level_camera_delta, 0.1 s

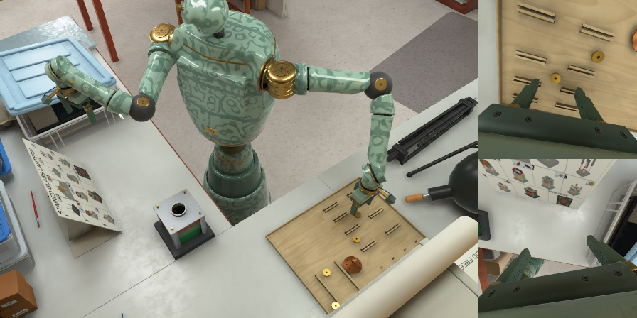R -611 1021 1064, 0 100 0, -87 0 50, 110. L 426 1277 811, 0 100 1, -81 0 -58, 70. Base. Camera 2142, -2 77 64, 100 2 0

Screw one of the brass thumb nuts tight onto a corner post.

R500500500500500500500 L500503500500500500500 B500500500
